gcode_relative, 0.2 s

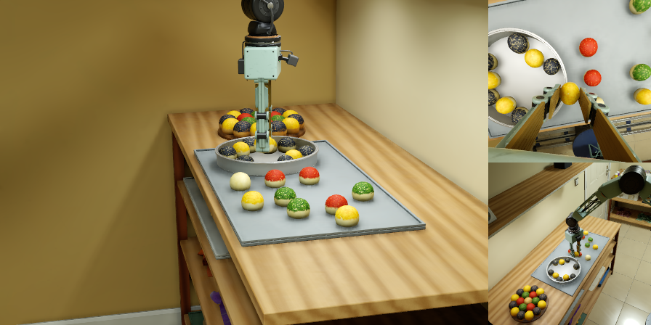R 937 125 111, -1 -1 -100, -31 -95 2, 45. Base. Camera 520 -1830 630, 18 94 -28, 98 -19 -2

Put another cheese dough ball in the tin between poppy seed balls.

G91 G1 X9.6 Y37.3 Z-4.6 A0.1 B0.0 C1.9 S44.3
